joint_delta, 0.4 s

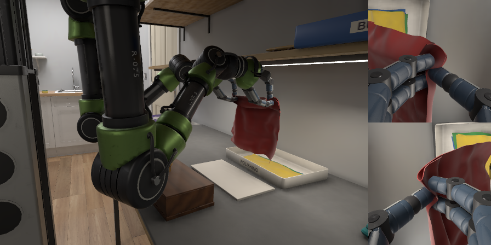R joints -30 -4 134 -42 -51 -149, 553 -79 1081, 75 -2 -67, -66 2 -75, 0, tips 0 -4 144, 12 7 146, -12 6 147. L joints -25 -5 135 -32 -47 -156, 558 94 1075, 74 -2 -67, 67 -2 74, 0, tips 0 7 144, 12 -4 146, -12 -4 146. Torso joints 617. Base. Camera 5 -586 1147, 45 87 -20, 89 -45 1

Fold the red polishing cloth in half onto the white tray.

R489479473474518542500t500521487i500484492m500480490 L511474476495536521500t500479488i500518490m500517491 B500500500
